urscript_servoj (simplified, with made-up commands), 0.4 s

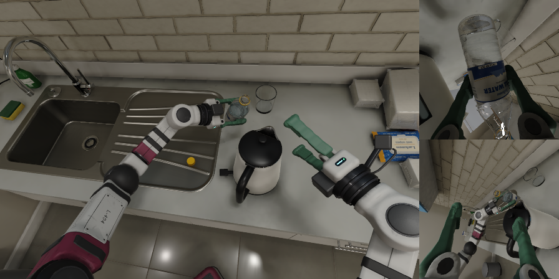R joints 75 -6 30 -100 63 4, 576 196 336, 11 97 -23, 21 -25 -95, 100. L joints 25 49 54 -86 39 99, 619 440 150, 88 -20 -43, 37 85 37, 58. Torso joints 839. Camera 332 88 741, 21 47 -86, 81 -58 -12
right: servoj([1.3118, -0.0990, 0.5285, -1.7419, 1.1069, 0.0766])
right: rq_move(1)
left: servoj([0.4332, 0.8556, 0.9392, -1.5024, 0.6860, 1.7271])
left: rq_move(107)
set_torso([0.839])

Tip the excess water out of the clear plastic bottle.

right: servoj([1.3057, -0.0988, 0.5425, -1.7473, 1.1095, 0.0847])
right: rq_move(0)
left: servoj([0.4781, 0.8625, 0.9847, -1.6700, 0.7007, 1.6525])
left: rq_move(112)
